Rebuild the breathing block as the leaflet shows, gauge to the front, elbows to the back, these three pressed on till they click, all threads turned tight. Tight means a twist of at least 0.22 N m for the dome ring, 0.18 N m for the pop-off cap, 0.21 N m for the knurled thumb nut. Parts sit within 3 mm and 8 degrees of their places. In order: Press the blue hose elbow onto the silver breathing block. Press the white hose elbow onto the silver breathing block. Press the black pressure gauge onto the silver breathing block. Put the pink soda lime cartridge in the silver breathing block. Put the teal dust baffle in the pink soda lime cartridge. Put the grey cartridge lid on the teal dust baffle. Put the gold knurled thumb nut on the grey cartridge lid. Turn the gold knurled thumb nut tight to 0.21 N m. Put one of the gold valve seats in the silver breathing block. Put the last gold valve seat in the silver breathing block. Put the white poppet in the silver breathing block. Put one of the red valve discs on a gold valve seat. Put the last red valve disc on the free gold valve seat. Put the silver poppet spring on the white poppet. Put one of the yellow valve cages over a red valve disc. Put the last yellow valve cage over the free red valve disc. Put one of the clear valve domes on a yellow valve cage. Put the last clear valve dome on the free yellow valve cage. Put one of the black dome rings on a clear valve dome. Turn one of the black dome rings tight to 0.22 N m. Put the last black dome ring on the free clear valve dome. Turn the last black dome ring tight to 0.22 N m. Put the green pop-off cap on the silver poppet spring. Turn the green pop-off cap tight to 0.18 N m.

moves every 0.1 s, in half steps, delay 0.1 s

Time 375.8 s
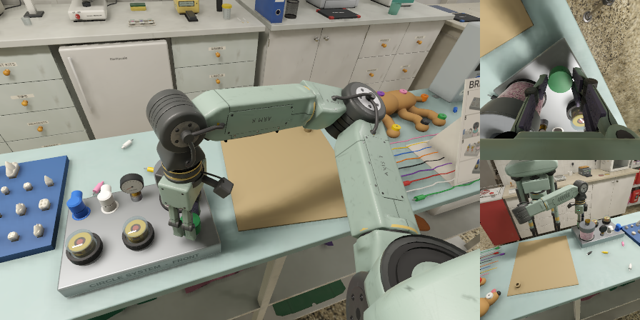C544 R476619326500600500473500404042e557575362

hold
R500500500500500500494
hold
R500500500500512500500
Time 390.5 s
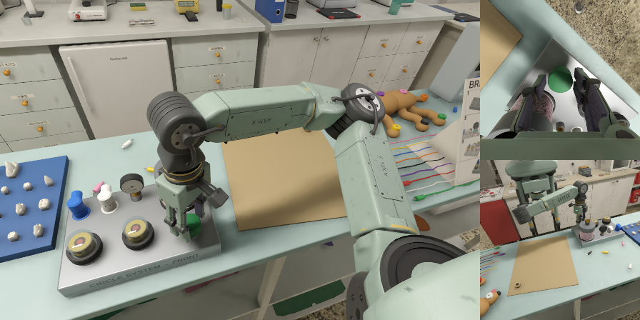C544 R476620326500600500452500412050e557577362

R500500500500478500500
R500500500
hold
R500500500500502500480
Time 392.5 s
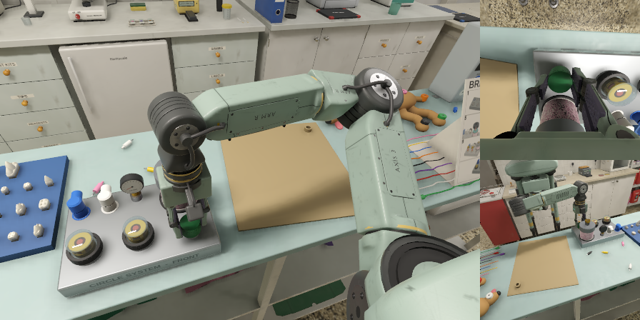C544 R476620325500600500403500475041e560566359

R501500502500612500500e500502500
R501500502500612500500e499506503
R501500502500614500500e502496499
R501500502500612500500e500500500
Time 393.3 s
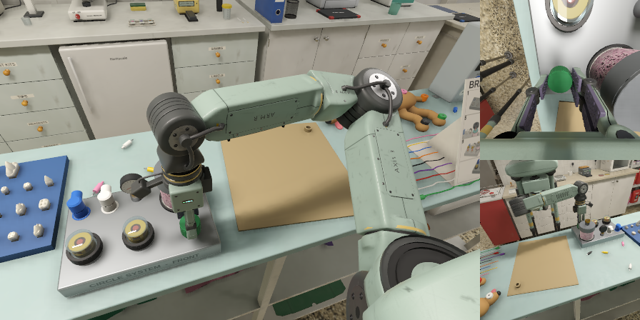C544 R476620326500600501482499598041e559566359

R503500501498614501500e501506502
R503500501498614501500e503504501
R503500501497616499500e499510503
R502500499498602501500e502498499
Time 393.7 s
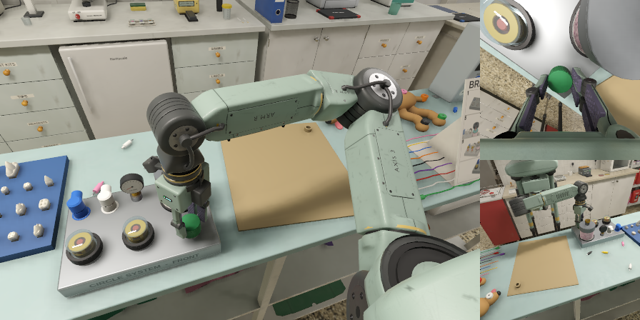C544 R476620326500600501560499580041e560566359

R502500499498580501500e503496498
R502500499498554501500e502510503
R502500499498538501500e500520507
R502500499498530501500
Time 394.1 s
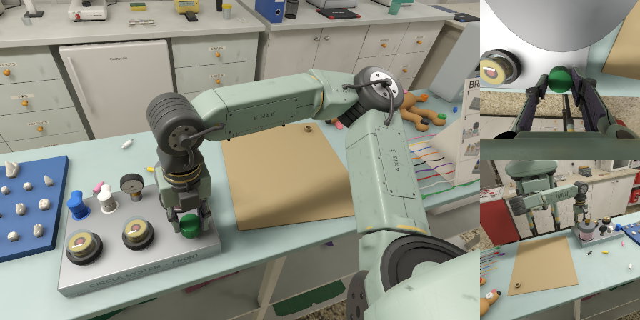C544 R476620326500600501595499532041e559566359

R502500499498526501500
R502500499498528501500
R502500499498528501500
R502500499498528501500e503502501
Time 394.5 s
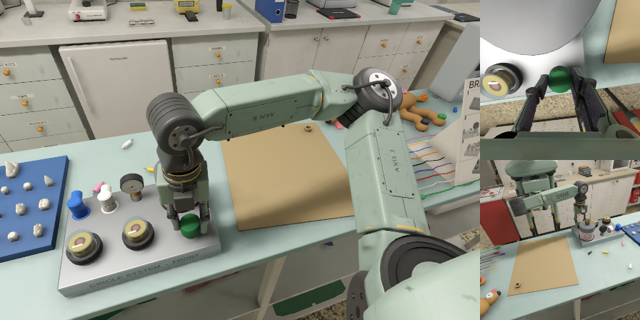C544 R476620326500600501599499512041e559566359

R502500499498528501500e500520507
R502500499498524501500e498524508
R502500499498518501500
R502500499498514501500
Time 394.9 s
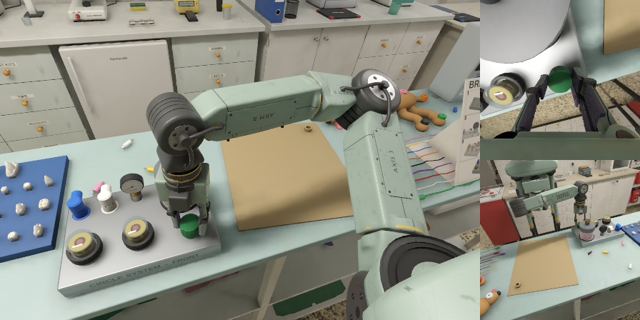C544 R476620326501600500600500494041e559567359

R502500499500512500500
R502500499500512500500
R502500499500512500500
R500500500500500500500
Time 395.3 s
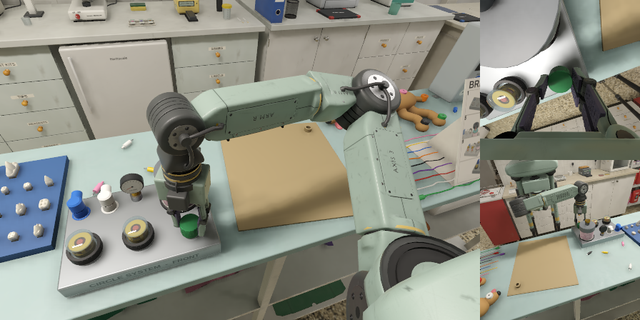C544 R476620326500600500599500487041e559567359

hold
R500500500500496500500
hold
hold
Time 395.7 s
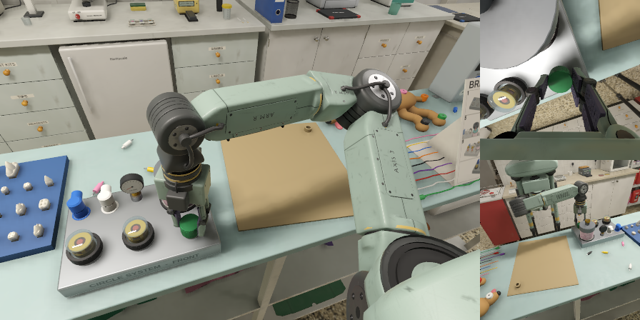C544 R476620326500600500599500486041e559567359

R500500500500508500500
R500500500500516500500
R500500500500522500500
R500500500500524500500
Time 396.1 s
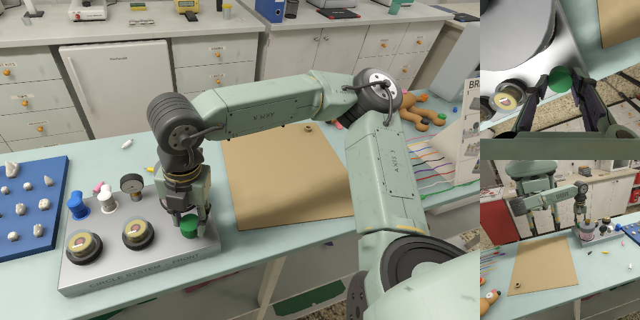C544 R476620326500600500598500481041e559566359

R500500500500522500500
R500500500500516500500
R500500500500514500500
R500500500500512500500
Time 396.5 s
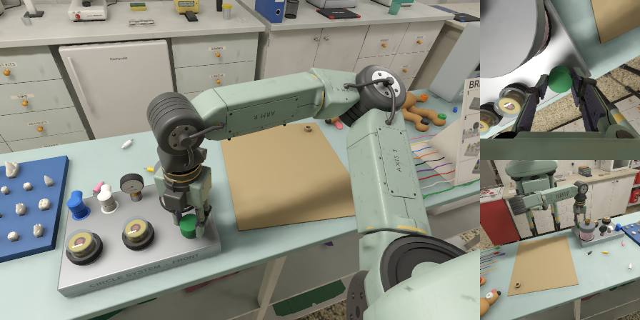C544 R476620326500600500596500471041e560565358

R500500500500512500500
R500500500500512500500
hold
hold
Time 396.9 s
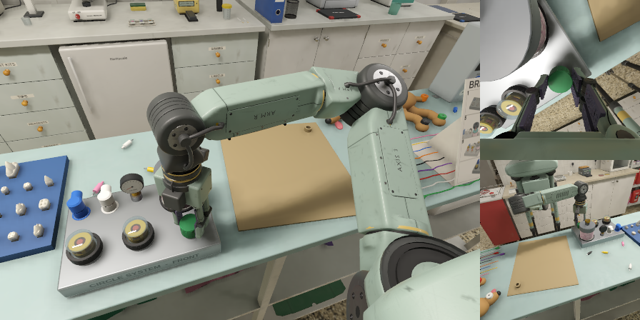C544 R476620326500600500594500467041e560564358

hold
hold
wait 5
R500500500498504501511
hold
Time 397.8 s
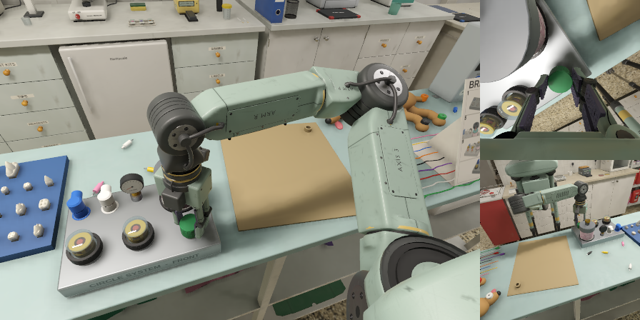C544 R476620326500600500594500466041e560564358

hold
hold
hold
hold
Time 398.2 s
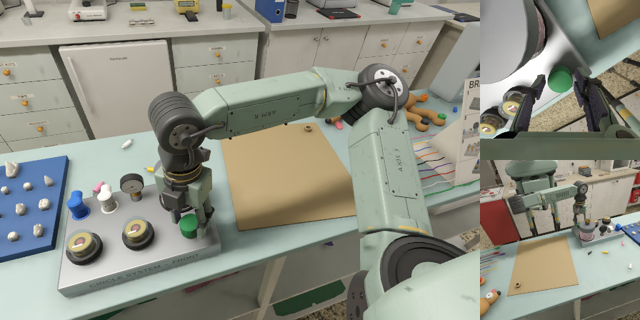C544 R476620326500600500593500464052e560564358

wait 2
R500486500502500499500e492516507
R500468500e490522510
R500442500e489502502
R500422500e495476491
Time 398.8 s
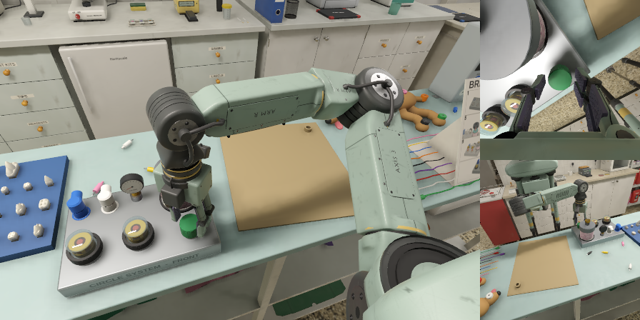C544 R476617326500600500593500464052e559566359

R502418499e496466486
R505428501e502470487
R525444511e523484491
R551454524e549496492
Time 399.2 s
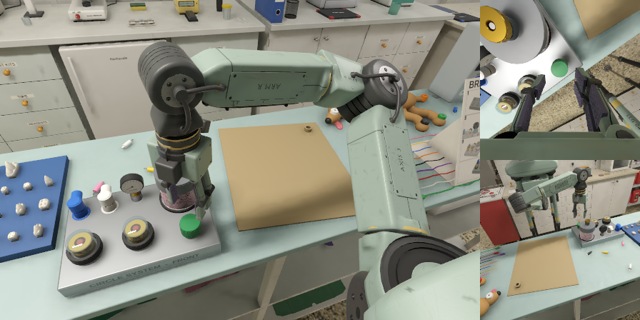C544 R476601326500600500593500464052e559561357

R577468534e583500487
R595478540e601508483
R604488544
R601498543500500500528e604526476
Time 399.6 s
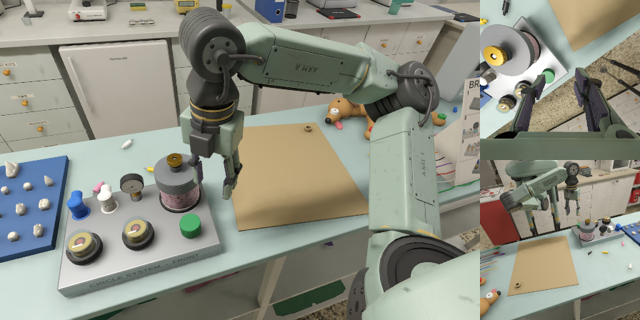C544 R491594332500600500593500464052e574561354

R594512542e607514461
R584522537e597506453
R558526524
R530524512
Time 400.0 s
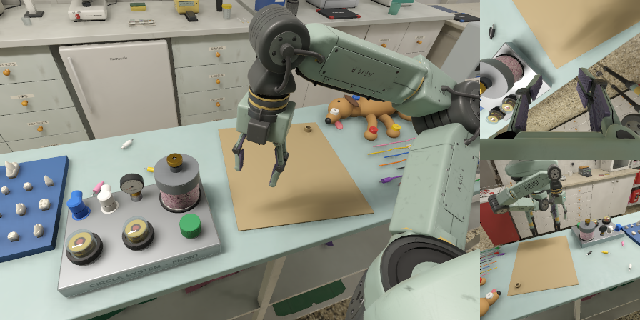C544 R511595341499600500593501464068e597565347

R510516506
hold
hold
hold
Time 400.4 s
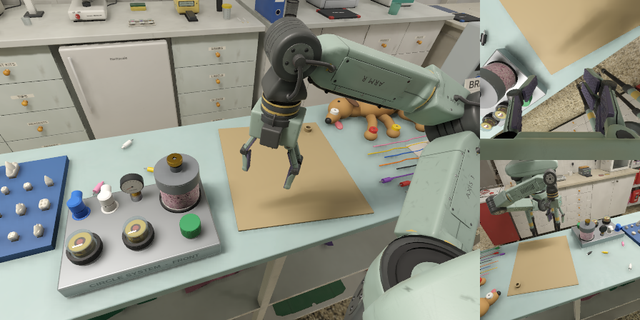C544 R515599343500600500593500464081e601567345

hold
hold
hold
hold
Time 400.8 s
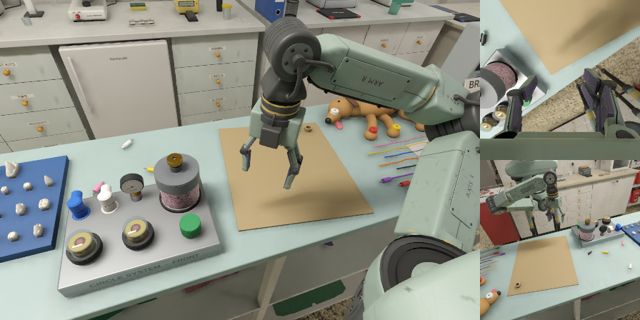C544 R515599343500600500593500464080e601567345

hold
hold
hold
hold
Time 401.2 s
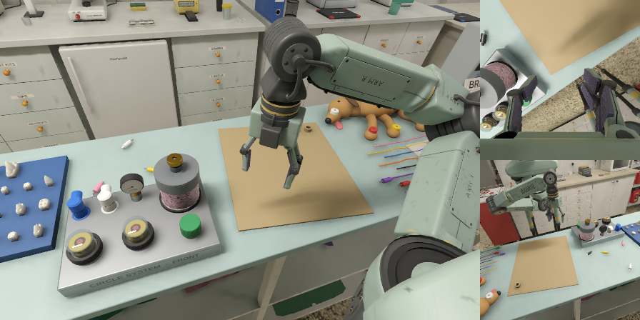C544 R515599343500600500593500464080e601567345

done
